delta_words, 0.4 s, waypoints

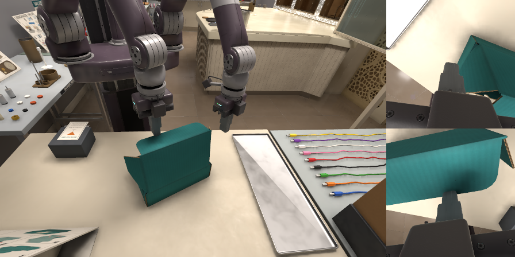R -91 349 403, -1 100 0, -85 0 -52, 0. L 128 375 462, 0 100 0, -75 1 -66, 0. Base. Camera 581, 4 64 77, 100 -6 0

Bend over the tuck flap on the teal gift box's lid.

R right 7 down 22 near 11 tipaway 0 open 1 L near 1 open 1 B500500500
